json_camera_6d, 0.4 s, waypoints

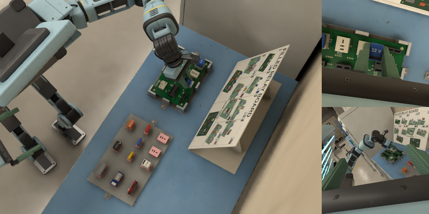R -379 63 1265, 81 -51 30, 54 84 -3, 110. L 98 -94 1683, 39 56 73, -50 80 -34, 21. Base. Camera 1591, 0 -39 -92
{"right": {"position": [-0.379, 0.063, 1.265], "rotation": [0.233, -0.184, -0.955, 0.540, 0.841, -0.030], "gripper": 0.110}, "left": {"position": [0.098, -0.094, 1.683], "rotation": [0.776, 0.233, -0.587, -0.499, 0.795, -0.344], "gripper": 0.021}, "base": [0.000, 0.000, 0.000]}

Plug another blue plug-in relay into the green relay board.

{"right": {"position": [-0.378, 0.063, 1.265], "rotation": [0.233, -0.183, -0.955, 0.540, 0.841, -0.030], "gripper": 0.110}, "left": {"position": [0.107, -0.110, 1.696], "rotation": [0.776, 0.232, -0.587, -0.498, 0.796, -0.344], "gripper": 0.012}, "base": [0.000, 0.000, 0.000]}
